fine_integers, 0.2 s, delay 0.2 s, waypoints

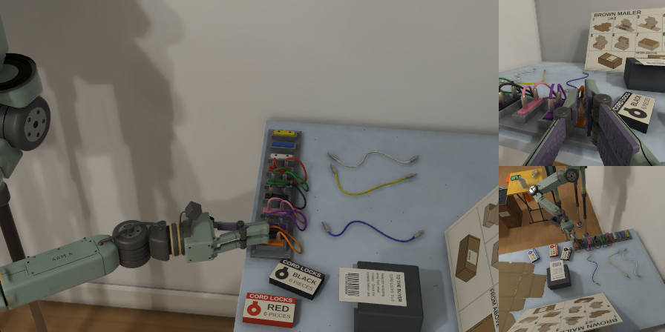R 690 -185 54, 100 5 0, 5 -100 -1, 7. Base. Camera 573 -1135 1015, 8 76 -64, 100 -10 0
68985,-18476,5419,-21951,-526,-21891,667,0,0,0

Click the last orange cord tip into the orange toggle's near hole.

68965,-18675,3619,-21999,-571,-21915,0,-12,53,4
